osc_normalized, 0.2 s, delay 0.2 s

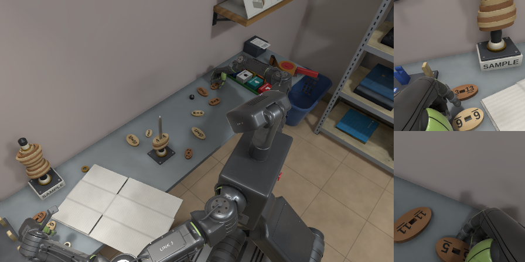R 438 -636 15, 9 36 -93, 97 -26 0, 23, tips 16 21 125, 16 73 126, 6 44 67, -10 42 59, -22 41 54. L 599 469 47, 4 -37 -93, -100 -6 -1, 33, tips 15 -13 124, 15 -80 126, 7 -43 74, -10 -40 66, -21 -39 59. Base. Camera -46 650 1123, 27 -61 -74, -88 -47 6

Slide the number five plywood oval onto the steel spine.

[0.000, -0.006, 0.000, 0.000, 0.000, 0.000, 0.54, -0.004, -0.034, 0.004, -0.001, 0.028, 0.002, 0.000, 0.000, 0.000, 0.000, 0.000, 0.000, 0.000, 0.000, 0.000, 0.000, 0.000, 0.000, 0.000, 0.000, 0.000, 0.31, 0.000, 0.000, 0.000, 0.000, 0.000, 0.000, 0.000, 0.000, 0.000, 0.000, 0.000, 0.000, 0.000, 0.000, 0.000, 0.000, 0.000, 0.000]
